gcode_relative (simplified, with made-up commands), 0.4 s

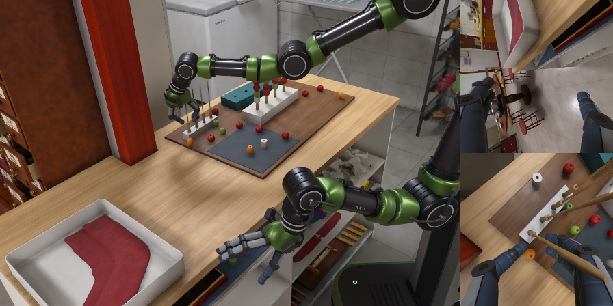R 780 -349 105, -16 -30 -94, -96 -16 22, 28, tips 0 -23 145, 12 22 147, -12 22 147. L 593 353 103, 78 20 -60, -58 -15 -80, 126, tips 0 75 145, 12 -74 147, -12 -74 147. Base. Camera 581 1011 861, 3 -83 -56, -100 0 -6

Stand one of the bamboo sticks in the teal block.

T1 G91 G1 X0.6 Y-4.0 Z-3.3 A0.2 B-0.1 C0.0 S21.5
T1 M100 (thumb) 0.0 3.7 -1.1
T1 M100 (index) 0.0 -3.5 -0.6
T1 M100 (middle) 0.0 -3.5 -0.6
